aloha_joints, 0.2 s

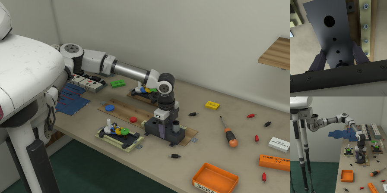R joints -25 98 107 100 84 72 26, 712 -197 30, -1 -1 -100, 99 -14 -1, 59. Torso joints 642. Camera -229 -677 892, 72 44 -55, 49 -87 -6
[-0.440, 1.711, 1.870, 1.743, 1.464, 1.248, 0.448, 0.54, 0.642]

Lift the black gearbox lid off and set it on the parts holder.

[-0.439, 1.711, 1.870, 1.741, 1.464, 1.248, 0.448, 0.67, 0.642]
